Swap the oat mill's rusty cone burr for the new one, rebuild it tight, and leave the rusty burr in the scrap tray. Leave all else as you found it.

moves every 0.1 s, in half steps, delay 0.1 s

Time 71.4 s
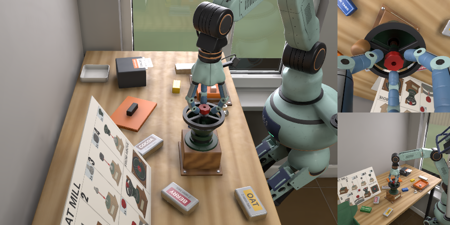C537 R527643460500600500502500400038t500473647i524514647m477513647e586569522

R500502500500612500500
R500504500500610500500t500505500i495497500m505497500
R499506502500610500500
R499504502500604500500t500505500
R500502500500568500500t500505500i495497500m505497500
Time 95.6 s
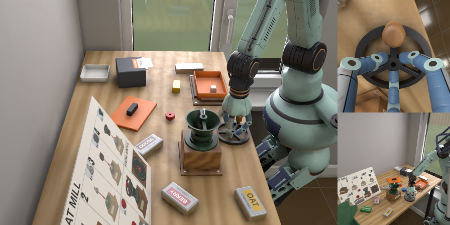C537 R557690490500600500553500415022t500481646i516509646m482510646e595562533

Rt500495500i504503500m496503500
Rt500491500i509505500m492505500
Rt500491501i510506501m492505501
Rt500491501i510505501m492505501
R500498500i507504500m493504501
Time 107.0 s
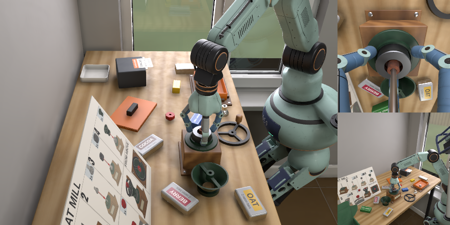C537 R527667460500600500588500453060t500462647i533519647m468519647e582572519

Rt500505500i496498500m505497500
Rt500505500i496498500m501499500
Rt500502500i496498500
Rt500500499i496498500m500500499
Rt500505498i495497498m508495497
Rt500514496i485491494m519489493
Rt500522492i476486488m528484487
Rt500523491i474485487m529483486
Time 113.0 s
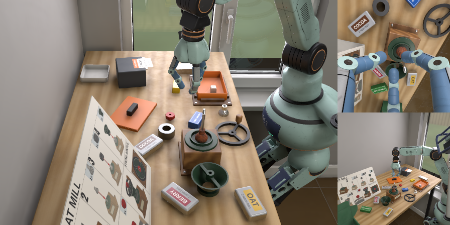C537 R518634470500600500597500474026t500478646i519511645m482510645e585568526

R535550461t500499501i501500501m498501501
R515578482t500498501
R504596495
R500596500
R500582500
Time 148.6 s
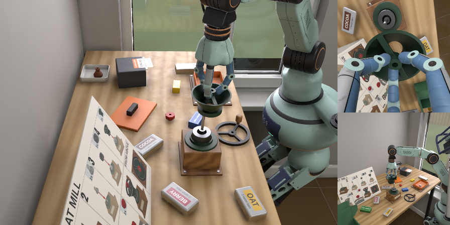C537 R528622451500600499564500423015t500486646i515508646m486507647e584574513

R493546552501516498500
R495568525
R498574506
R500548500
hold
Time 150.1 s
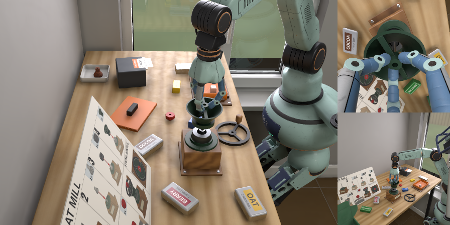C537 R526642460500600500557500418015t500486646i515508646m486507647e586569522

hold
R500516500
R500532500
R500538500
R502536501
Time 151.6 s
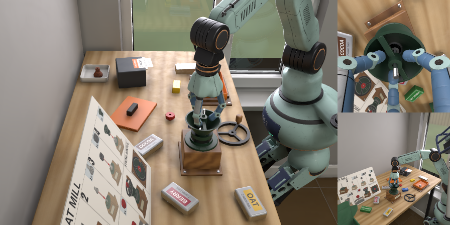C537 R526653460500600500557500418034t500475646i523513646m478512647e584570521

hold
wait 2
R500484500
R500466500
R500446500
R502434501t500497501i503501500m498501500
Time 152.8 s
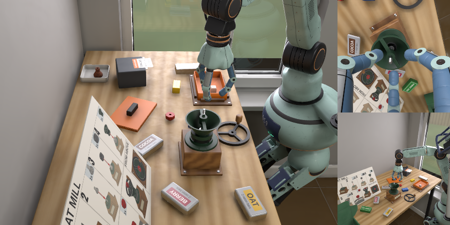C537 R531634466500600500556500417039t500472647i524514647m476514647e592564528

R570506572500502500500
R569520568
R563536562501502498500
R553558552
R539578540501502498500
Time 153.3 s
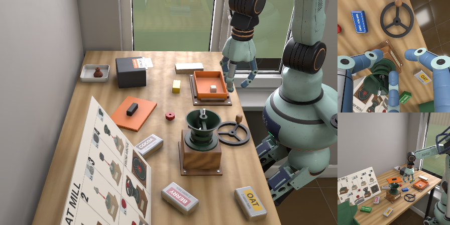C537 R552640486499600499555500416040t500472647i524514647m476514647e608557546

R524590525501504498500
R511594512
R505598504
R502594501500502500500
R500580500
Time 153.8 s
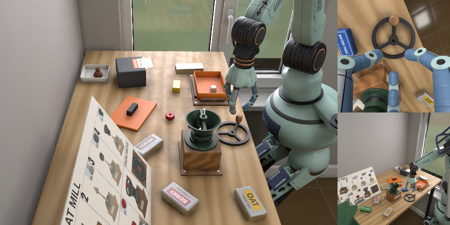C537 R556666490500600500553500415040t500472647i525514647m476514647e607557545

R500558500
R500530500
hold
hold
hold
R500520500
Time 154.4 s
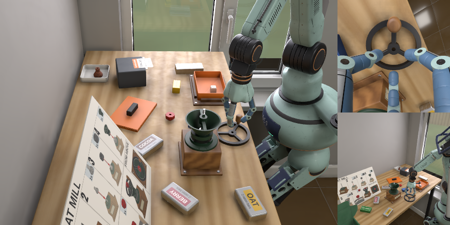C537 R556677490500600500553500415040t500472647i525514647m476514647e602559540

R500540500
R500548500
R500548500
R500540500
R500528500
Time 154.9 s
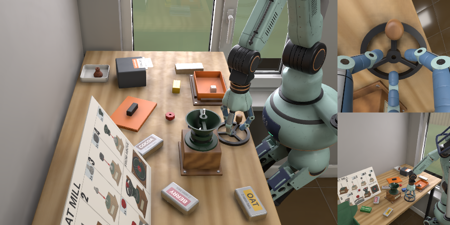C537 R556686490500600500553500415040t500472647i525514647m476514647e596561535

R500514500
hold
Rt500505500i496498500m504498500
hold
Rt500505500
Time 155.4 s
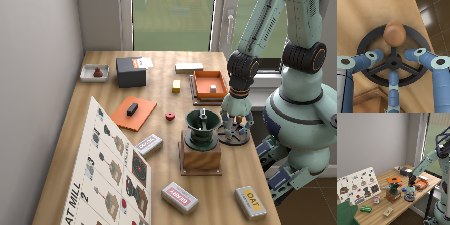C537 R556690490500600500553500415037t500474647i523513647m477513646e595562533

Rt500505500i496497500m504498500
Rt500505500i496498500m504498500
Rt500505500i496498500m504498500
Rt500505500i496498500m500500501
Rt500505500i496498500m499500500
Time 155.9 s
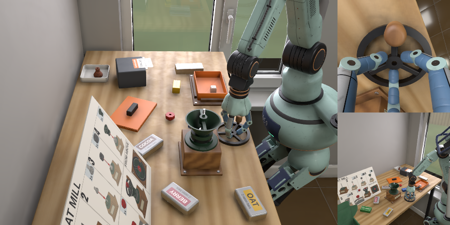C537 R556690490500600500553500415025t500480647i518511647m481511647e595562533

Rt500501499i499499499m502499499
Rt500506497i493496496m508495496
Rt500510495i487492493m515491493
Rt500513494i484490491m517490491
Ri484491492m516491492
hold
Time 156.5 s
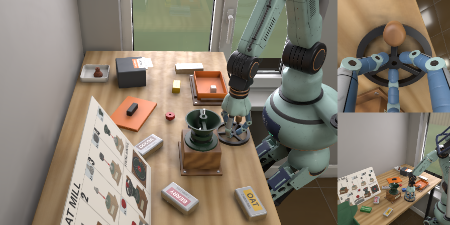C537 R556690490500600500553500415021t500482646i517509646m483509646e595562533

hold
R500476500
R500448500
R500420500500494500500
R500404500500488500500
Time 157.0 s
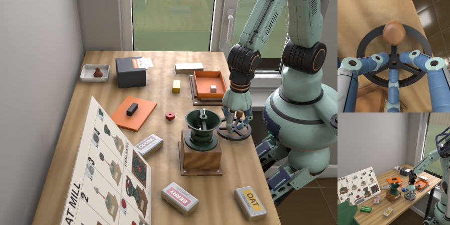C537 R556682490500600500553500415021t500483646i517509646m483509646e598561536

R501394498500486500500
R501394498500484500500
R497392497501482498500
R491394492501482498500
R478400479501480498500
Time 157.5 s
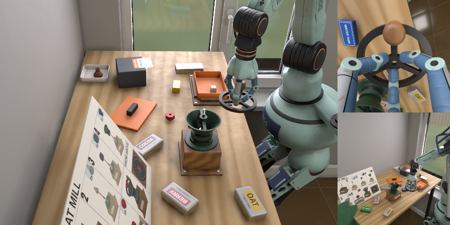C537 R556653490499600500565500424021t500483646i517509646m483509646e610556548

R464410465500478500500
R448430447500478500500
R436452433501478498500
R428476427500480500500
R425492425500482500500
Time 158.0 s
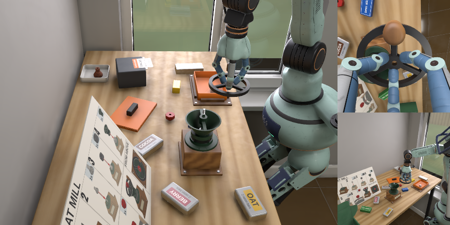C537 R543634477500600500579500439021t500483646i517509646m483509646e604558542

R427502429500484500500
R433512434499484502500i484491491m515493493
R455528454499486502500
R478538476499488502500
R491526492
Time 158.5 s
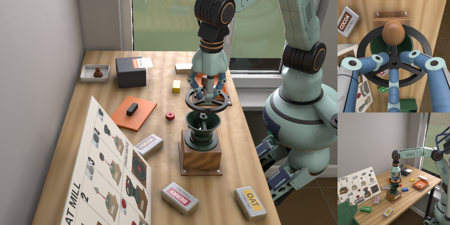C537 R527638461500600501587500451021t500483646i517509646m483510646e587568524

hold
R500500500
hold
hold
R501504498
R500510497
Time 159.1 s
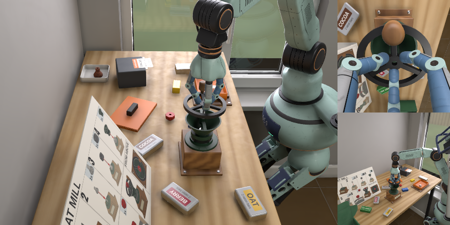C537 R526640460500600500588500452021t500483646i517509646m484510646e586569522

R500512497
R500512500
R500512500
R500510500
R500506500
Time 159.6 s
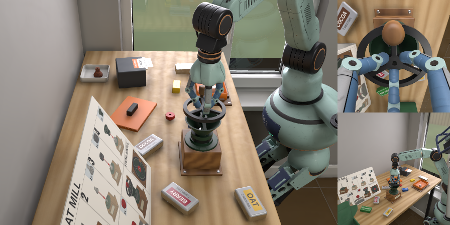C537 R526643460500600500588500452021t500483646i517509646m484510646e586569522

Ri483492491m515492493
hold
hold
R500510500
R500522500
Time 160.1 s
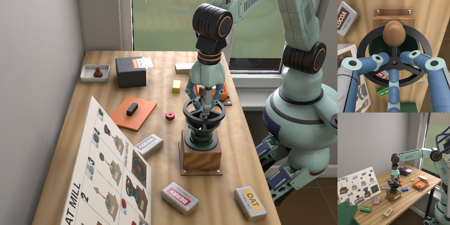C537 R526644460500600500588500452021t500483646i517510646m483510646e586569522

R500524500
R500518500t500508496i487493493m511493494
R502510501t500503499i495498498m504498498
Rt500499500i501501500m499501500
Rt500497500i503502500m498502500
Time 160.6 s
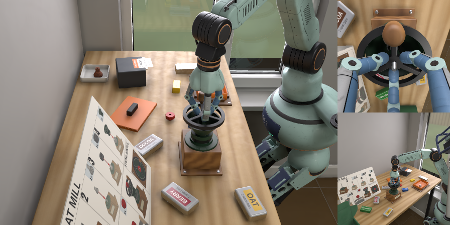C537 R526649460500600500588500452022t500482646i517510646m482510646e585569521

Rt500495500i505503500m496503500
Rt500491500i507504500m493504500
Ri505503500m494503500
Rm497501500
hold
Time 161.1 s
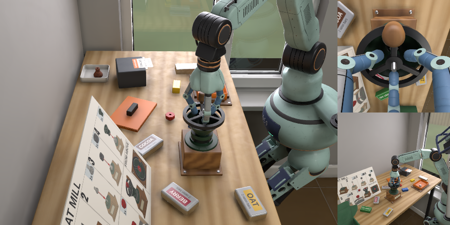C537 R526649460500600500588500452038t500474646i523514646m476514646e585569521

hold
R498482499
R498460499
R500440500
R499428504t500499500i501500500m499501500
R493430518
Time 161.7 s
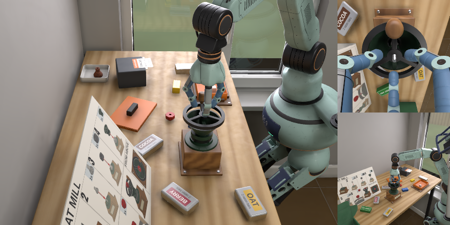C537 R526641460499600500588501452040t500472646i524514646m476514646e586569522

R484444538498500499500
R469468568
R459490590
R454502599
R455510601
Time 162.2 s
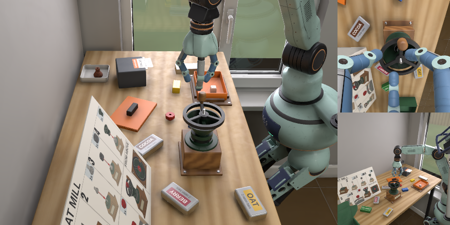C537 R520629474500600499588499452042t500471646i525514646m475515646e588566529

R457522599
R458536595
R460556586
R467574571
R475590555
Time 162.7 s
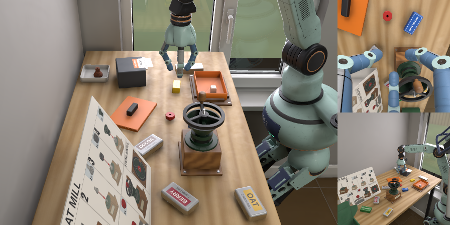C537 R509635498500600499588499452042t500471646i525514646m475515646e586565537

R482602540
R491608524
R495606512
R499590504
R500568500
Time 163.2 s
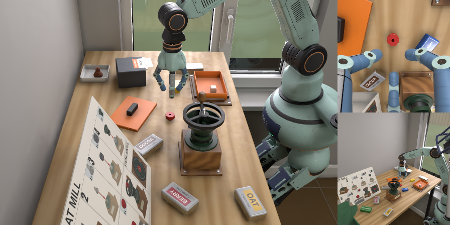C537 R504665510501600500588499453042t500471646i525514646m475515646e579569537

R500536500
hold
R500500500
hold
R500504500
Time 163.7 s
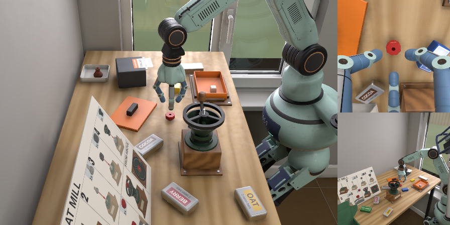C537 R504674510500600500588500453042t500471646i525514646m475515646e576571536

R500520500
R500540503
R500550503
R500552500
R500542500
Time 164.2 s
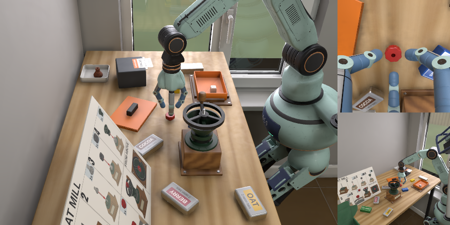C537 R504682510500600500588500453042t500471646i525514646m475515646e573573535

R500532500
R500516500
hold
hold
Rt500504500i496498500m504498500
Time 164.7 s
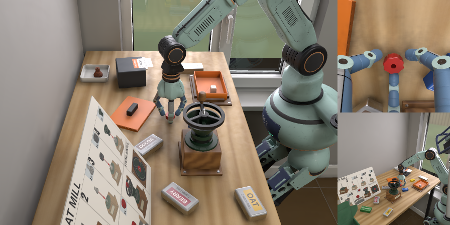C537 R504689510500600500588500453042t500471646i525514646m475515646e570575534

hold
Rt500504500m504498500
Rt500504500i496498500m504498500
Rt500504500i496498500m504498500
Rt500504500m504497500
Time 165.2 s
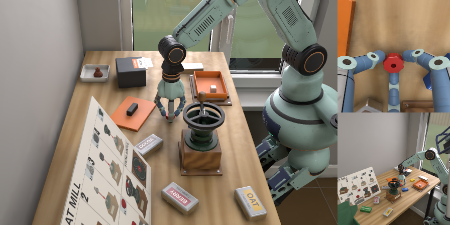C537 R504689510500600500588500453031t500476646i521512646m479512646e570575534

Rt500499500i499499500m499500500
Rt500504498i494497497m506496497
Rt500509496i488493494m512493494
Rt500514495i484491492m517490492
hold
Rt500512495m515492493
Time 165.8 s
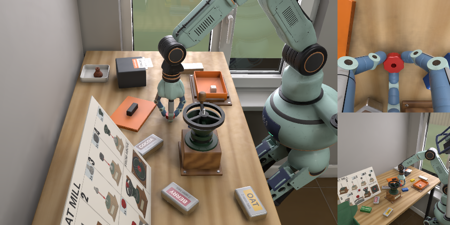C537 R504689510500600500588500453027t500478646i518511646m481511646e570575534

hold
hold
R500474500
R500448500
R500426500500494500500
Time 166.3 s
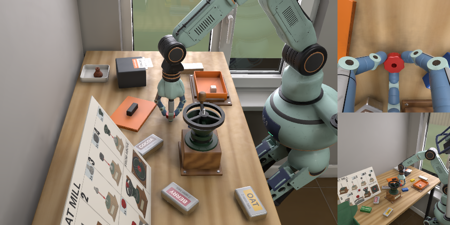C537 R504687510500600500588500453026t500479646i519511646m482511646e571574534

R500410500500490500500
R500400500500488500500
R501396498500484500500
R504396493500482500500
R507398482501482498500
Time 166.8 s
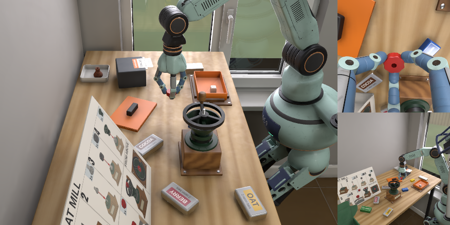C537 R504665510499600500591500460026t500479646i519511646m482511646e581567538

R513402469501482498500
R517408457501480498500
R526422441500480500500
R533436429498480499500
R538452417498480499500
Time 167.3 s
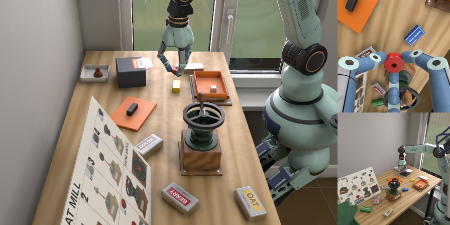C537 R508636501499600500598501478026t500479646i519511646m482511646e587564537

R539468410500480500500
R541482407501482498500
R544492404500484497500
R542500405498484499500
R540504411498484499500
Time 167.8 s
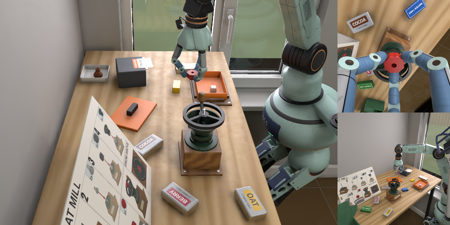C537 R519628476500600501600500496026t500479646i519511646m482511646e588566529

R531524432498484499500
R520544457497488500500
R509548479497494500500
R501538496
R500522500
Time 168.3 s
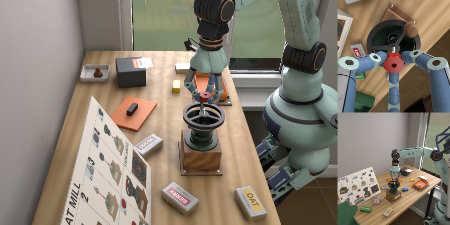C537 R526636460500600500600500508026t500479646i519511646m482511646e587568523

R500508500500500500500
hold
hold
R500508500
R502516501
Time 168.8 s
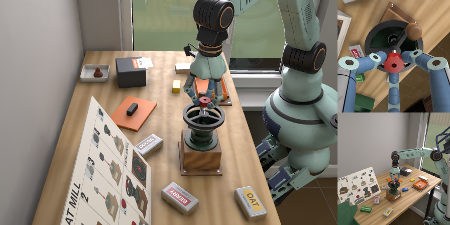C537 R526639460500600500600500508026t500479646i519511646m482511646e587569522

R500516500
R500512500i485491493m515493493
R500512500
R500512500
hold
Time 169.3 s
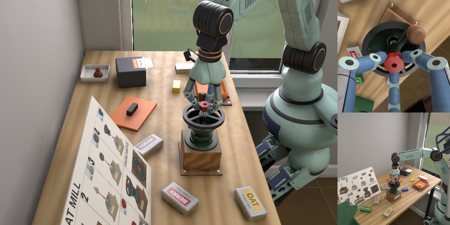C537 R527643460500600500600500508026t500479646i519511646m482511646e586569522

hold
hold
R500506500
R500510500500506500500
R500508500500544500500
R500504503500586500500
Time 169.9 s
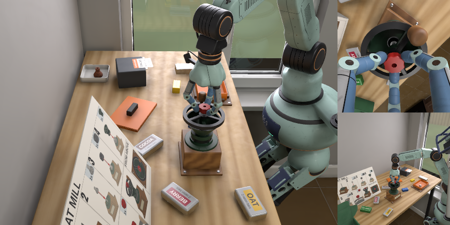C537 R526644460500600500600500506026t500479646i519511646m482512646e586569522

R500502503501604498500
R499502502501608498500
R500502503500608500500
R500502503500608500500
R500502503501608498500
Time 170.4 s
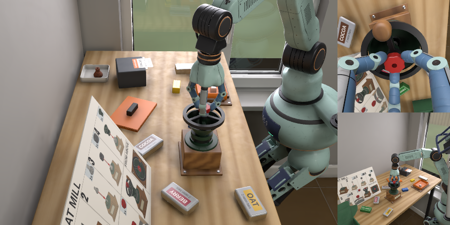C537 R526644460500600500573500432026t500479646i519510646m482512646e586569522

R500502503501610498500
R500502503500608500500i484491492m514491493
R500500503500606500500
R500500503501606498500
R500502503501606498500
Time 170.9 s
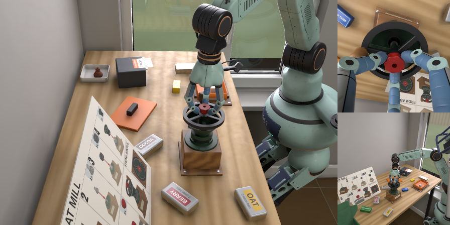C537 R526644460500600499469499405026t500480646i519511646m482512646e586569522

R502502504502608501500
R502500504502608501500
R502500501500608500500i483492492m512490493
R502502501500598500500
R500502503501562498500
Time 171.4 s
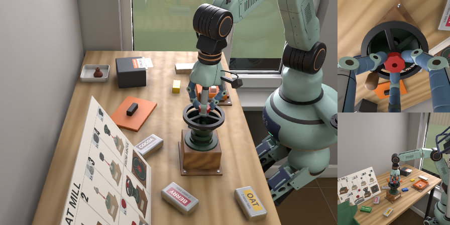C537 R527644460500600500403500477026t500480646i520510646m483512646e586569523

R500500503
hold
hold
R500500500500504500500t500505498i491496496m506495497
R500498500500506500500t500499500i499500500m501500500
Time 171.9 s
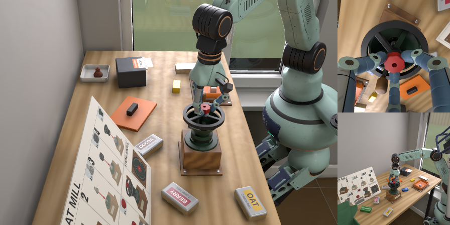C537 R527644460500600500400500504026t500479646i520511646m483512646e586569522

R500498500500500500500t500498500i502501500m498501500
R500498500500486500500t500496500i503502500m497502500
R500496500500448500500
R500496500500410500500t500498500i502501500
R500496500500394500500t500499500i501501500m498501500
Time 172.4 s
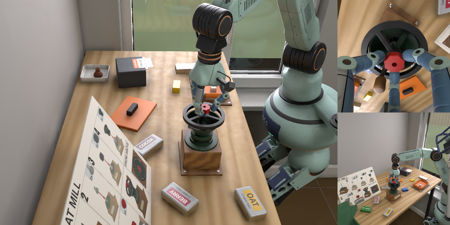C537 R527644460500600500401500489033t500475646i522512646m480513646e586569522

R500496500500390500500
R500496500500390500500t500499500m498500500
R500498500500390500500t500499500
R500498500498392499500t500498500m498500500
R500500500498390499500
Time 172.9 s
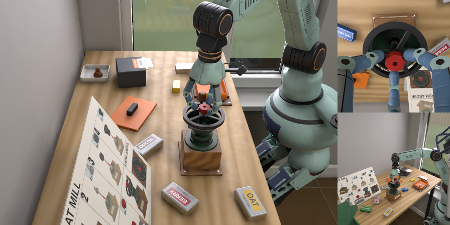C537 R527643460500600500458500409037t500474646i523513646m478514646e586569522

R498502499499388502500
R500502500499390502500i500501500
R500502500500392500500
R500504500500392500500t500504500i496498500m503498500
R500506500500390500500
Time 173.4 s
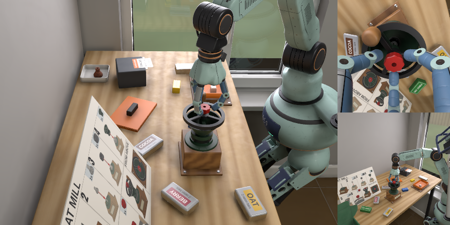C537 R527643460500600500558500418039t500472646i523514646m476514646e586569522

R500504500500396500500
R500502500500434500500t500504500i496498500m503498500
R500500500500472500500i496498500m503498500
R500500500500496500500t500504500i496498500m501500500
R500500500500512500500t500501500i498498499m503499499
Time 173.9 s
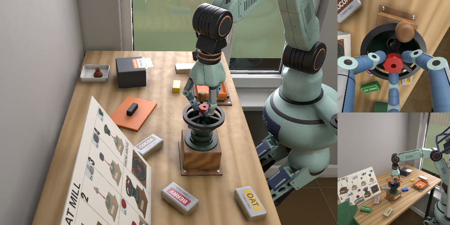C537 R527644460500600500597500477029t500477646i519511647m479512646e586569522

R500502500500552500500t500506497i492495495m509495496
R500502500500590500500t500508496i488493494m512493495
R500500500500606500500t500508496i487495494m511492494
R500500500500610500500t500509497i486495494m512491494
R500500500500610500500t500510496i484494493m513489493
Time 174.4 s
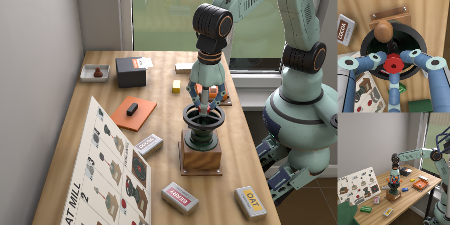C537 R527644460500600500569500428026t500479646i518509646m481512646e586569522

R500498500500610500500i483494492m514489493
R497498500501610498500
R497500500501610498500
R499500502502610501500
R497498503502610501500
